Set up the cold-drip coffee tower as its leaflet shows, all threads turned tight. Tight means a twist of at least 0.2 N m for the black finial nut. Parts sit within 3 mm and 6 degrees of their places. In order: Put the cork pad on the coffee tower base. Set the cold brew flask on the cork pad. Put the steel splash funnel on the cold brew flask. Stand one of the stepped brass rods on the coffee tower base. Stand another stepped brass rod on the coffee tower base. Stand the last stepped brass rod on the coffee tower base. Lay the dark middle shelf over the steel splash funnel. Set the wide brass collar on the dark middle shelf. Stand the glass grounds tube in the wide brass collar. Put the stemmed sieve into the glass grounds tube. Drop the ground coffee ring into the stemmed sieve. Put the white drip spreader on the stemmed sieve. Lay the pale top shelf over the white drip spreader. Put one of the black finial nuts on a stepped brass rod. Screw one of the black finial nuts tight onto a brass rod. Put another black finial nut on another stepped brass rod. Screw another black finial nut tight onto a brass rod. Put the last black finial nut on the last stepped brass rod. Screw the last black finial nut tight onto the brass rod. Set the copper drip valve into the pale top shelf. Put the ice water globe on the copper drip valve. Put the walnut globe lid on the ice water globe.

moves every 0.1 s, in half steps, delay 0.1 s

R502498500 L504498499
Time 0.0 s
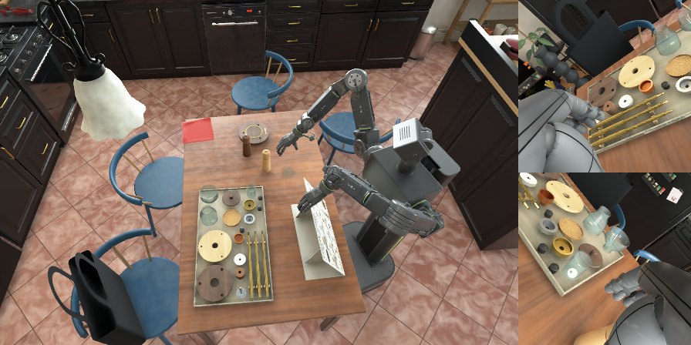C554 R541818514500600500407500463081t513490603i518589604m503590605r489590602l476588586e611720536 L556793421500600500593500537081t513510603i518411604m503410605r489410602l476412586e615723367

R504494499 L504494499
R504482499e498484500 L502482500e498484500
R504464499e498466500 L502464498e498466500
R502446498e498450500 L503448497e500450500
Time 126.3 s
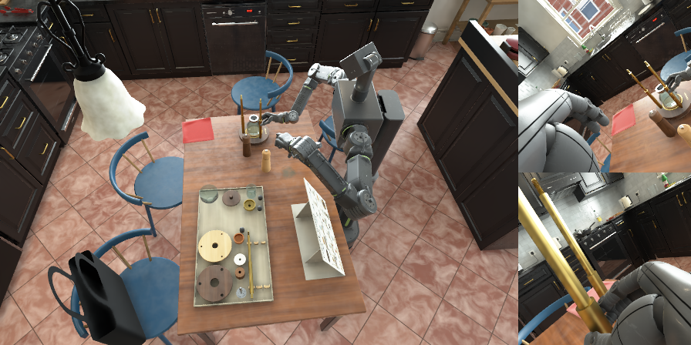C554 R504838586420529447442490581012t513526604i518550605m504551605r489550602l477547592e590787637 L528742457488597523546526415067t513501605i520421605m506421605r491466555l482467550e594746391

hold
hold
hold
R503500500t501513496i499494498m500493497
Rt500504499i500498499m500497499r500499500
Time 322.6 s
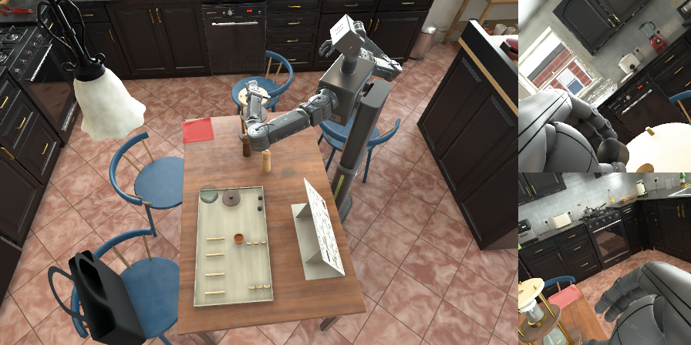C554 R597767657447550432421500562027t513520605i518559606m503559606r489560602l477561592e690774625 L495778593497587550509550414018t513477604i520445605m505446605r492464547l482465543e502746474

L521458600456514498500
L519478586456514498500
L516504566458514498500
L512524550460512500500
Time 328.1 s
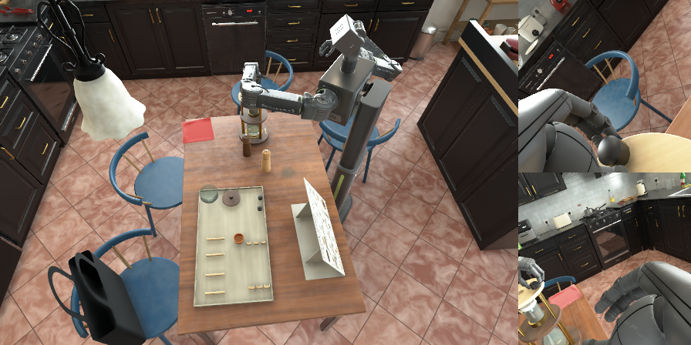C554 R597767657446550432421500562027t513520605i518559606m503559606r489560602l477561592e690774625 L499791616499600498491498400026t514480604i521441605m506442605r492464547l482465543e494730522

L504498498502380500500t499501500r500500503l500501503
L500496500504372502500r500501503
L498494500504366504500r500502505l501502503e516496570
L500496500502366504500r500501503l501501503e535468600
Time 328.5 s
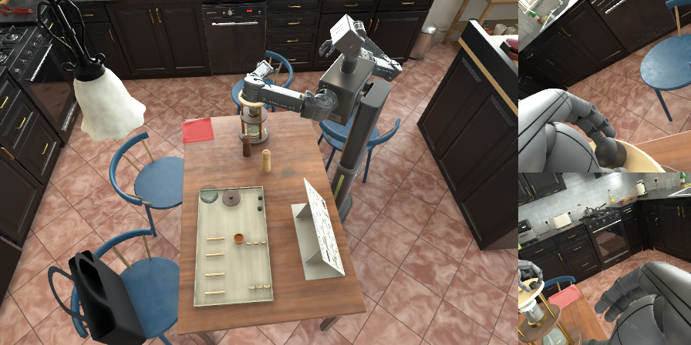C554 R597767657447550432421500562027t513520605i518559606m503559606r489560602l477561592e690774625 L500791616501600499559498419030t513482604i520440605m506439605r492464550l481466546e496724525

L502498500500366502500r499500503e559434622
L500498498498366502500r500500502e583416633
L498496498498364504500r500500502l500500502e597428631
L500492496498388504500
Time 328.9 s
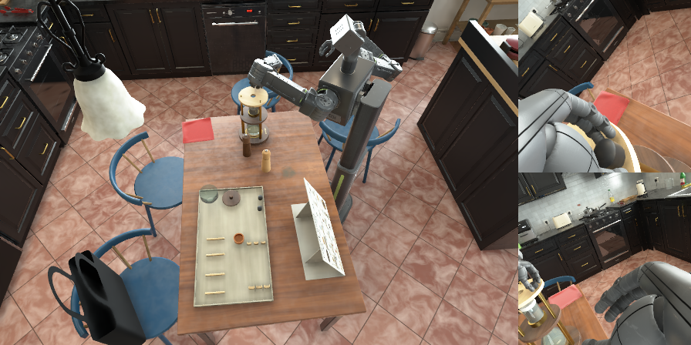C554 R597767657447550432421500562027t513520605i518559606m503559606r489560602l477561592e690774625 L500792616502600500599498486030t513482604i520440605m506439605r492465554l482467549e504716543

L502492496498432504500
Lr500501501
hold
hold
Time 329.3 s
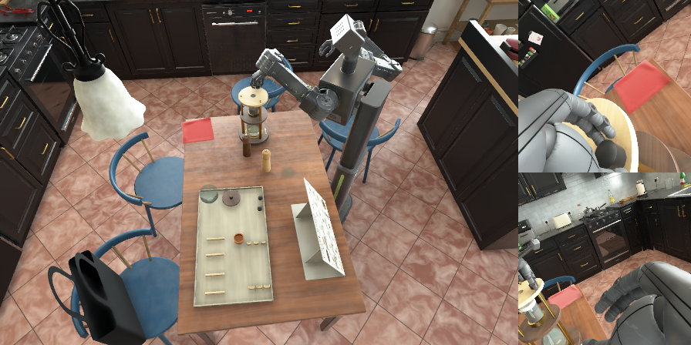C554 R597767657447550432421500562027t513520605i518559606m503559606r489560602l477561592e690774625 L500791616500600500597500526030t513482604i520440605m506439605r492466555l482467550e513711555

hold
Lt500495500i500505500m500505500e506494504
L502498494500502500500
L500498494500508500500t500495500i500505500m500505500e506486498
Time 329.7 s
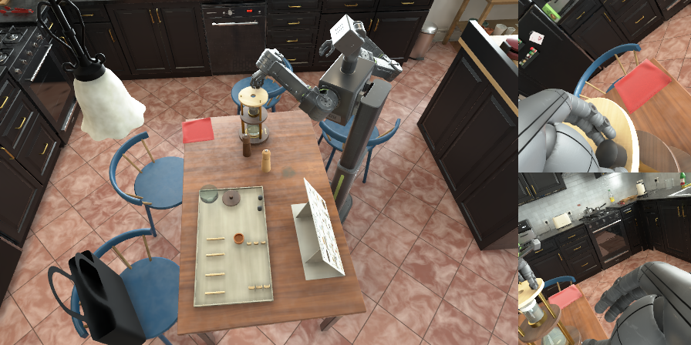C554 R597767657447550432421500562027t513520605i518559606m503559606r489560602l477561592e690774625 L500791616500600500597500526026t513480605i520442605m506442605r492466555l482467550e514711555

L500500494500520500500t500496499m500502499
L500500494500556500500t501486496i499506498m499506497r500500498l500500498
L500500494500594500500t502478492i498510496m499510495e462488436
L502500496500622498500r500500497l501500498e431518400
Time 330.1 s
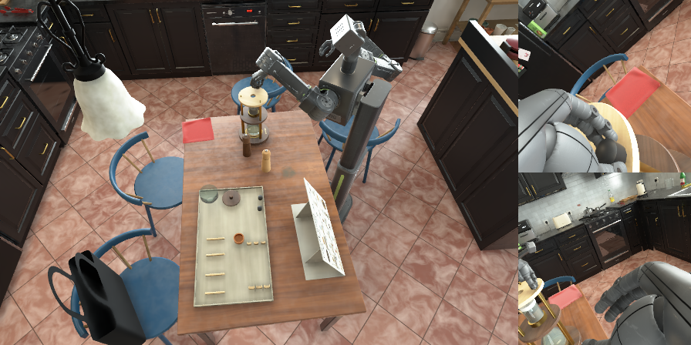C554 R598767657447550432421500562027t513520605i518559606m503559606r489560602l477561592e690774625 L500791616500600499600500506018t514476604i520446605m505445605r492466554l482467549e513709554

L502498496502634498500t500480493i499510497m500511496l501499498e425536384
L502496496502636498500t500479492i499511497r500500498
L500498494502636500500t499480492r500500498l500500498
L502498496502628500500t499481493i499509497m500510496r500500498l500500498
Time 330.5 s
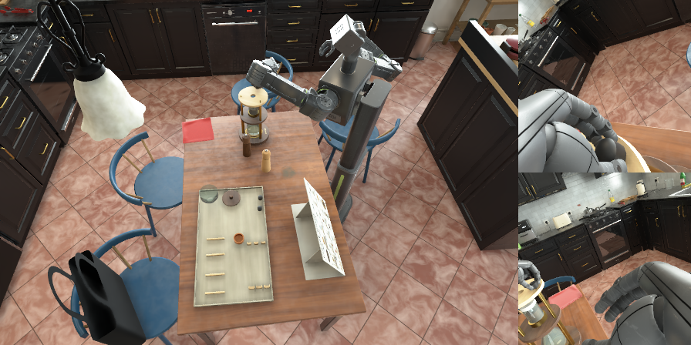C554 R597767657447550432421500562027t513520605i518559606m503559606r489560602l477561592e690774625 L500791615500600499575499434017t515475604i520447605m505445604r492466552l483466547e502712536

L502498496502618500500t498484495i499507498m500508498r500500498e478524440
L500498498502608498500t497487496i499506498m500506498r500500498l500500498
L498496500504604498500t497489497i499504499m500505499r500500498e472582456
L496496500504602498500t498492498i499503499m500504499r500499498l500499498e472616468
